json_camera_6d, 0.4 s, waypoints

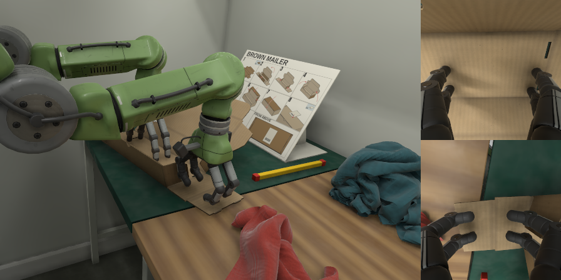R -17 111 658, -15 89 43, -68 -41 60, 46, tips 18 -31 130, 18 31 130, -18 31 130, -18 -31 130. L -179 15 863, -9 92 38, -66 -34 67, 126, tips 19 74 146, 18 -73 146, -18 -73 147, -18 74 146. Base. Camera 371, 9 -92 -38
{"right": {"position": [-0.017, 0.111, 0.658], "rotation": [-0.714, 0.202, -0.670, -0.683, -0.412, 0.603], "gripper": 0.046, "thumb": [0.018, -0.031, 0.130], "index": [0.018, 0.031, 0.130], "middle": [-0.018, 0.031, 0.130], "ring": [-0.018, -0.031, 0.130]}, "left": {"position": [-0.179, 0.015, 0.863], "rotation": [-0.747, 0.191, -0.637, -0.659, -0.341, 0.671], "gripper": 0.126, "thumb": [0.019, 0.074, 0.146], "index": [0.018, -0.073, 0.146], "middle": [-0.018, -0.073, 0.147], "ring": [-0.018, 0.074, 0.146]}, "base": [0.000, 0.000, 0.000]}

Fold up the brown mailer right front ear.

{"right": {"position": [-0.053, 0.099, 0.682], "rotation": [-0.716, 0.205, -0.667, -0.682, -0.410, 0.606], "gripper": 0.045, "thumb": [0.018, -0.030, 0.130], "index": [0.018, 0.031, 0.130], "middle": [-0.018, 0.031, 0.130], "ring": [-0.018, -0.031, 0.130]}, "left": {"position": [-0.185, 0.027, 0.867], "rotation": [-0.750, 0.181, -0.636, -0.654, -0.342, 0.675], "gripper": 0.116, "thumb": [0.018, 0.067, 0.149], "index": [0.018, -0.062, 0.150], "middle": [-0.018, -0.070, 0.149], "ring": [-0.018, 0.072, 0.148]}, "base": [0.000, 0.000, 0.000]}
